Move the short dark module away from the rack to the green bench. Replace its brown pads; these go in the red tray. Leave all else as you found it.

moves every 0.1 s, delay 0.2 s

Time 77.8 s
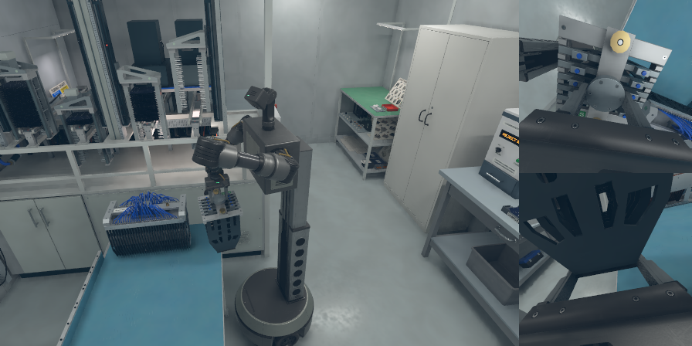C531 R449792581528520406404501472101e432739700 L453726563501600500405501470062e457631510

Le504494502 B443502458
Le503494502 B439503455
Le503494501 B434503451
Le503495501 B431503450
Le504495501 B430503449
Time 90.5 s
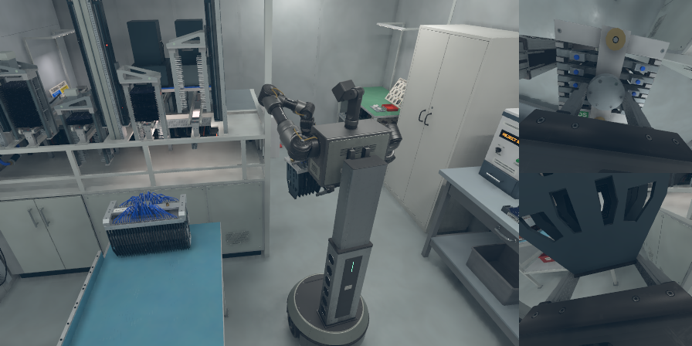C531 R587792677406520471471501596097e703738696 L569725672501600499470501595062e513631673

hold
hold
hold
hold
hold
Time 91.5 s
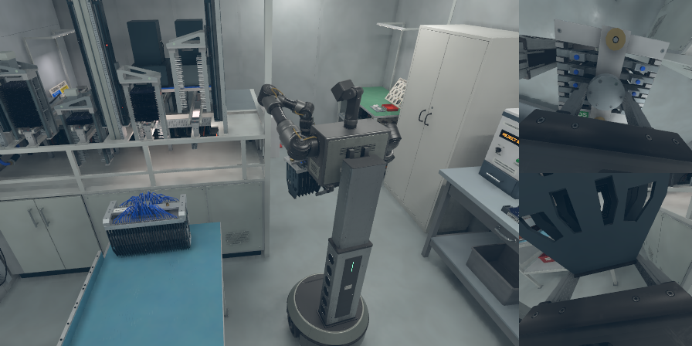C531 R587793678406520472472501596097e704738696 L570725673501600499471502596062e513631675

L503491500 B506500458
B507500449
B508500441
R502499499 L502491499 B509499436
R502499498 L502491498 B510499430
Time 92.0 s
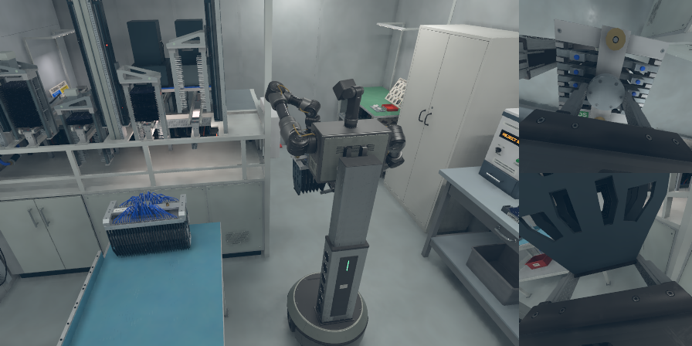C531 R601793685403520488488501599097e718738683 L582725683500600498488502599062e527631694

B511499425
B511499421
B511499419
B512499419
B512499419
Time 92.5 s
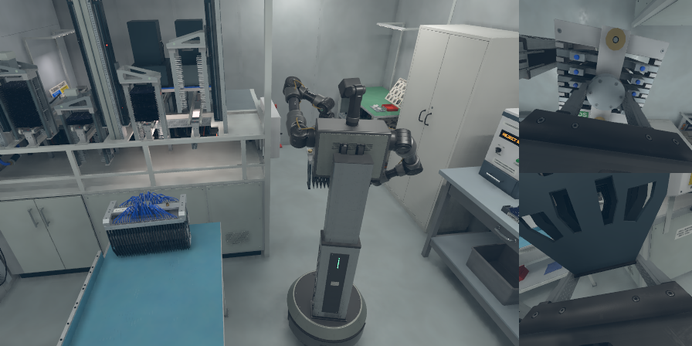C531 R628793692404520519519502598097e737738656 L610725696500600498519502598062e557631721

B511499421
B511499425
B510499429
B509499436
B508499443
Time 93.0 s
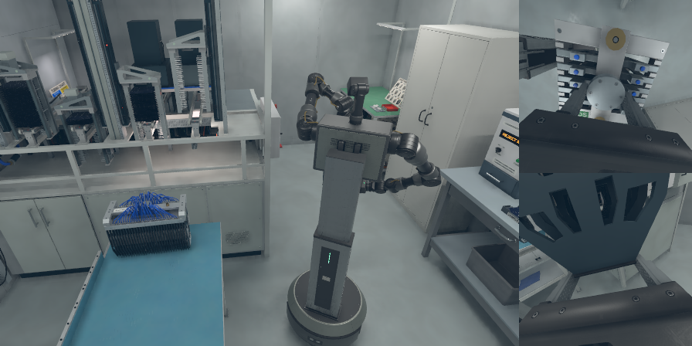C531 R651793691412520543544502590097e748738625 L635725700499600498544502590062e594631739

B507500450
B506500460
B505500468
R498499499 B503500477
L498491499 B502500488
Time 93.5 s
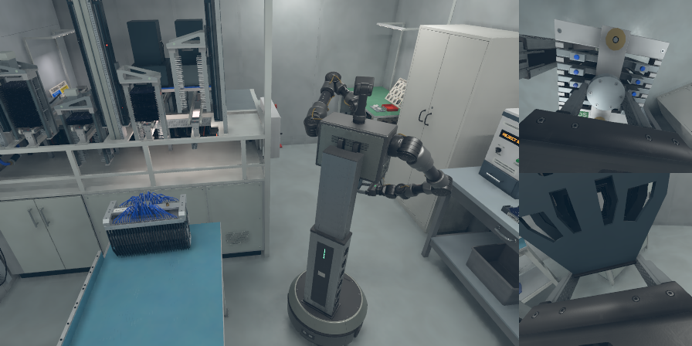C531 R666793687421520558559501580097e751738605 L652725698499600498559502581062e619631744

R497499499
L497491499 B504500503
B510500507
B516500509
B521500511
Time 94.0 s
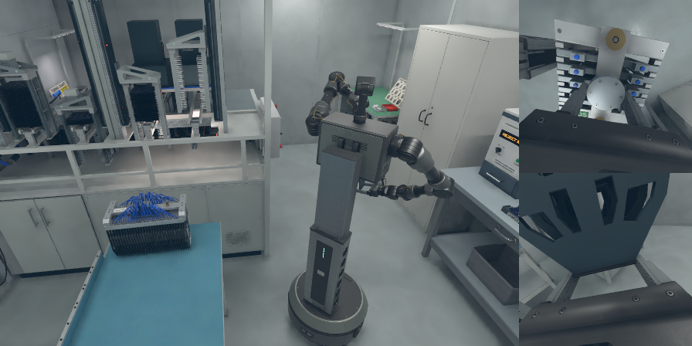C531 R668792688422520559560501580097e752738605 L654725699499600499560501580062e622631746

B526500513
R501500500 B531500516
B536500519
B540501522
B545501524
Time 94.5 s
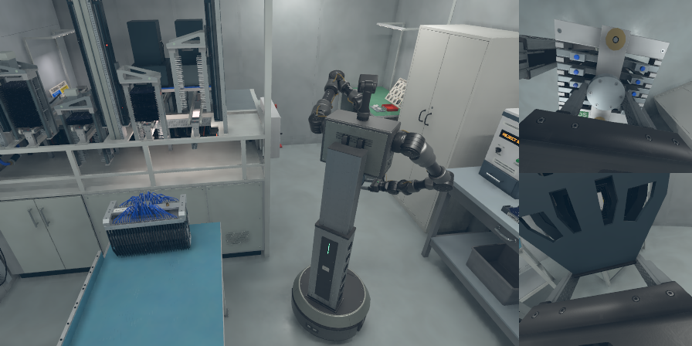C531 R674793703419520555556501583097e761738624 L659725713499600499556502583062e624631758

B549501525
B553501527
B557501530
B559502531
L498491498 B564502534
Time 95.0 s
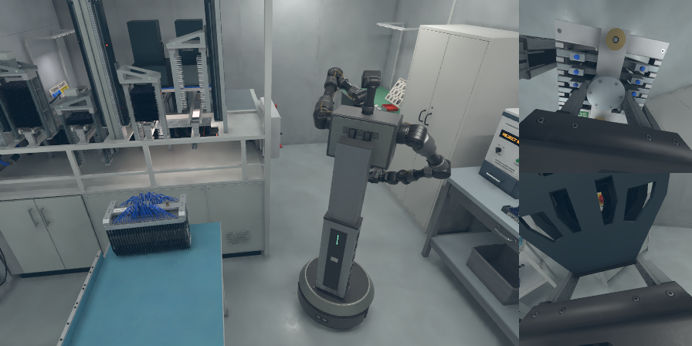C531 R681793730414520546547501588097e776738661 L665725739499600498547502588062e626631780

B566502534
B567502534
B570502537
B571502537
B572503538
